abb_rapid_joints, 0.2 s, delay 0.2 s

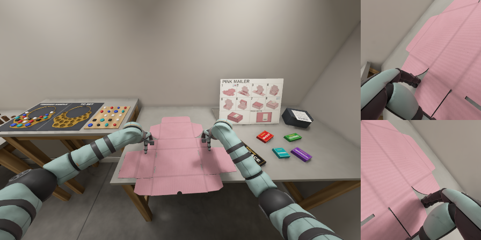R joints 48 20 -15 81 49 -94 44, 626 -159 15, -5 -1 -100, 98 17 -5, 81, tips 13 -10 103, 18 90 104, 4 88 105. L joints 61 44 -53 87 63 -78 70, 613 165 15, -5 1 -100, -99 10 5, 81, tips 13 10 103, 18 -90 104, 4 -89 106. Torso joints 210. Base. Camera 174 -1 543, 78 -2 -63, -2 -100 0
T_ROB_R: MoveAbsJ [47.9,19.6,-15.0,81.4,48.8,-94.2,43.9], vmax, fine, tool0;
T_ROB_R: g_MoveTo 80.6;
T_ROB_R: Set_thumb [12.8,-10.4,103.3];
T_ROB_R: Set_index [17.7,89.8,104.0];
T_ROB_R: Set_middle [3.9,88.2,105.3];
T_ROB_L: MoveAbsJ [61.0,44.1,-52.6,86.9,63.2,-78.0,69.9], vmax, fine, tool0;
T_ROB_L: g_MoveTo 80.6;
T_ROB_L: Set_thumb [12.7,10.4,103.3];
T_ROB_L: Set_index [17.7,-89.7,104.0];
T_ROB_L: Set_middle [3.8,-89.0,105.8];
Set_torso [209.9];
Set_base [0.0,0.0,0.0];

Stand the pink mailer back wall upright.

T_ROB_R: MoveAbsJ [49.3,19.3,-15.2,77.9,49.0,-92.9,42.7], vmax, fine, tool0;
T_ROB_R: Set_thumb [12.6,-10.3,103.3];
T_ROB_R: Set_index [17.8,89.0,104.3];
T_ROB_R: Set_middle [3.3,88.8,105.5];
T_ROB_L: MoveAbsJ [61.7,42.8,-52.9,83.6,64.1,-77.0,67.9], vmax, fine, tool0;
T_ROB_L: Set_thumb [12.7,10.3,103.3];
T_ROB_L: Set_index [17.8,-89.0,104.3];
T_ROB_L: Set_middle [3.6,-87.9,105.7];
Set_base [-58.2,0.0,-0.1];
